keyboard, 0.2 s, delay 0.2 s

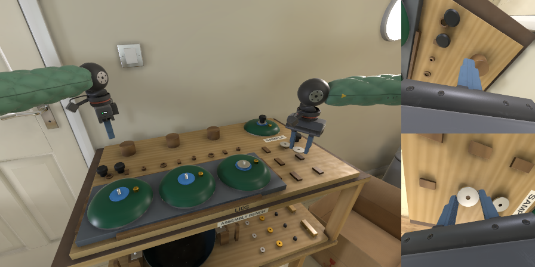R 350 386 578, 0 100 0, -72 0 69, 41. L -344 311 595, 0 100 0, -52 0 86, 0. Base. Camera 455, -2 47 88, 100 4 0

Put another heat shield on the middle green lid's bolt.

R> a42 r12 s15 x6
